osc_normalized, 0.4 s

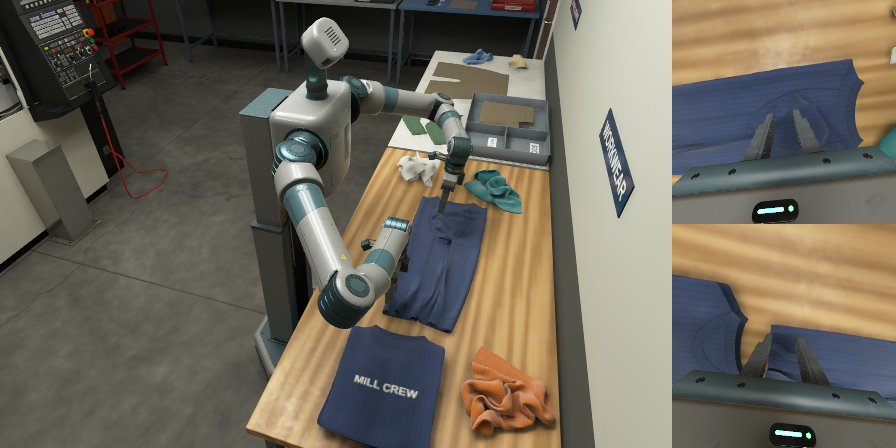R 370 -236 890, 0 1 -100, -1 100 1, 44. L 448 223 920, -11 0 -99, 0 100 0, 35. Base. Camera 542 -1170 1941, -27 72 -63, 94 34 -2

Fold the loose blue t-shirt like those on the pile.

[0.002, -0.003, -0.120, -0.014, 0.004, 0.000, 0.31, 0.298, -0.377, 0.043, 0.003, -0.060, -0.034, 0.41, 0.000, 0.000, 0.000]
